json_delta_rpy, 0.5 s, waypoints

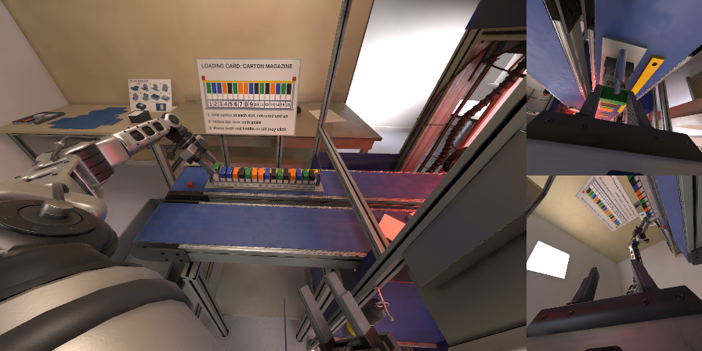R 252 43 1055, 47 84 26, -24 40 -88, 57. L 448 529 982, 32 -51 -80, 84 54 -1, 43. Base. Head 36 38. Camera 110 51 1373, 64 46 -61, 59 -81 0

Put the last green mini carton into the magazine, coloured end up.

{"left": {"position": {"x": -0.1, "y": 0.0, "z": -22.1}, "rotation": {"roll": 0.1, "pitch": 0.0, "yaw": 0.1}, "grip": 0.35}, "base": {"forward": -0.2, "left": 0.0, "turn_left": 0.0}, "head": {"pan": -0.1, "tilt": 0.0}}
